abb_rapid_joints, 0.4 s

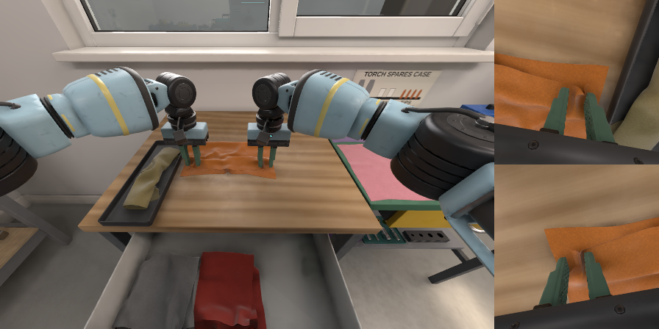R joints 131 8 -92 58 97 -93 51, 639 -57 802, -5 0 -100, 3 100 0, 21. L joints 135 22 -98 65 100 -91 41, 645 167 802, -5 1 -100, 2 100 1, 21. Torso joints 240. Base. Head 0 42. Camera 247 0 1146, 74 0 -67, 0 -100 0
T_ROB_R: MoveAbsJ [131.4,8.5,-92.0,57.8,96.6,-92.8,51.2], vmax, fine, tool0;
T_ROB_R: g_MoveTo 21.5;
T_ROB_L: MoveAbsJ [134.8,22.2,-98.4,65.4,100.4,-90.7,41.1], vmax, fine, tool0;
T_ROB_L: g_MoveTo 21.5;
Set_torso [240.3];
Set_base [0.0,0.0,0.0];
Set_head [-0.1,42.0];

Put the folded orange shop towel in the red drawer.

T_ROB_R: MoveAbsJ [131.5,9.9,-91.7,59.1,96.3,-92.9,51.1], vmax, fine, tool0;
T_ROB_R: g_MoveTo 28.4;
T_ROB_L: MoveAbsJ [134.8,23.2,-98.3,65.8,100.1,-90.8,40.5], vmax, fine, tool0;
T_ROB_L: g_MoveTo 28.4;
